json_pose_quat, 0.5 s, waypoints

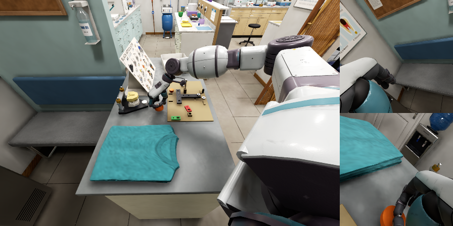R 620 -437 36, 0 0 -100, 41 91 0, 0, tips 24 46 133, 29 66 135, 9 55 79. L 721 175 467, 1 0 -100, -100 0 -1, 119, tips 22 14 152, 30 -130 154, 6 -130 154. Base. Head -47 45. Camera 167 -59 574, 48 -51 -71, -73 -68 0
{"right": {"position": [0.620, -0.437, 0.036], "rotation": [0.003, 0.211, 0.977, -0.001], "gripper": 0.000, "thumb": [0.024, 0.046, 0.133], "index": [0.029, 0.066, 0.135], "middle": [0.009, 0.055, 0.079]}, "left": {"position": [0.721, 0.175, 0.467], "rotation": [0.002, -0.707, 0.707, -0.002], "gripper": 0.119, "thumb": [0.022, 0.014, 0.152], "index": [0.030, -0.130, 0.154], "middle": [0.006, -0.130, 0.154]}, "base": [0.000, 0.000, 0.000], "head": [-0.818, 0.794]}

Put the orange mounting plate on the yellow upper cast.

{"right": {"position": [0.679, -0.406, 0.109], "rotation": [-0.001, 0.193, 0.981, -0.001], "thumb": [0.026, 0.055, 0.129], "index": [0.030, 0.058, 0.130], "middle": [0.009, 0.055, 0.080]}, "left": {"position": [0.721, 0.175, 0.466]}}
